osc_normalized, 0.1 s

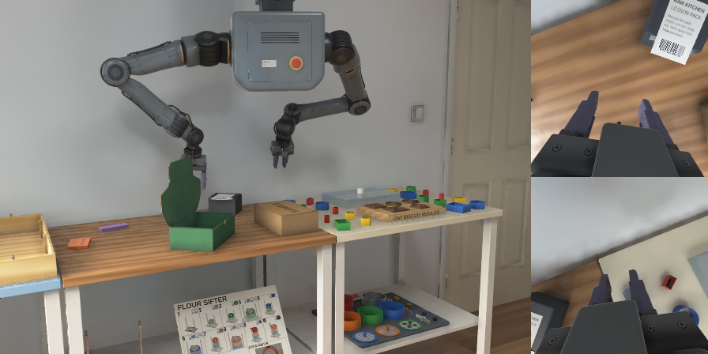R 371 -68 189, 56 4 -83, 11 -99 3, 30. L 128 313 153, 27 0 -96, -19 -98 -5, 64. Base. Camera -1943 304 515, 98 -13 -16, -13 -99 -2

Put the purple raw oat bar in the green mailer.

[0.000, 0.000, 0.000, 0.000, 0.000, 0.000, 0.36, -0.025, 0.166, -0.023, -0.002, 0.009, -0.110, -0.36, 0.000, 0.000, 0.000]
